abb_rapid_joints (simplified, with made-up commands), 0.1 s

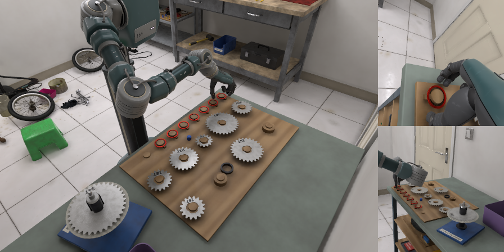R joints 63 29 -87 116 41 -60 38, 428 94 29, 1 0 -100, 59 81 0, 57, tips 15 11 124, 23 83 125, 6 83 125, -10 40 66, -22 39 60. Torso joints 711. Base. Camera 815 -719 653, -42 61 -67, 84 55 -4
MoveAbsJ [62.6,29.4,-87.4,115.7,41.5,-60.0,37.7], v10, fine, tool0;
g_MoveTo 56.9;
Set_thumb [15.1,10.9,124.1];
Set_index [23.5,83.0,125.0];
Set_middle [6.3,82.7,125.0];
Set_ring [-10.0,39.9,66.1];
Set_little [-21.7,39.2,59.8];
Set_torso [711.1];
Set_base [0.0,0.0,0.0];

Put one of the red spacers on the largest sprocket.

MoveAbsJ [62.2,29.4,-87.6,115.5,41.1,-59.7,37.6], v20, fine, tool0;
g_MoveTo 57.2;
Set_thumb [14.7,11.2,124.1];
Set_index [23.4,82.6,124.8];
Set_middle [6.3,82.8,125.0];
Set_ring [-10.1,39.9,66.1];
Set_little [-21.5,39.2,59.9];
Set_base [-0.1,0.0,0.0];
